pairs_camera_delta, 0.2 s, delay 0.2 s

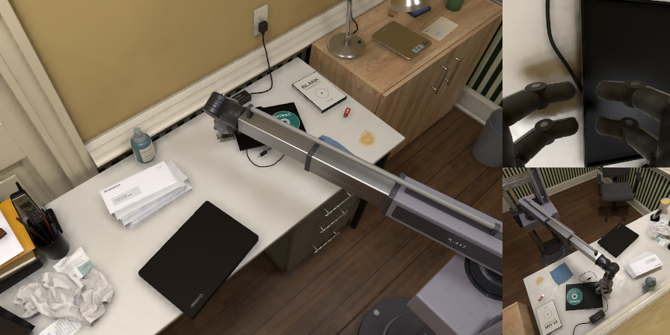R -65 -141 1607, 19 24 95, 93 -35 -10, 16, tips 18 -16 131, 18 16 130, -18 16 130, -18 -15 130. Camera 1266, 0 -57 -82

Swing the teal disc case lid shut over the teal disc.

position x=+0 y=+8 z=+11 grip=-1 thumb thumb_x=+0 thumb_y=+0 thumb_z=+0 index index_x=+0 index_y=+0 index_z=+0 middle middle_x=+0 middle_y=+0 middle_z=+0 ring ring_x=+0 ring_y=+0 ring_z=+0
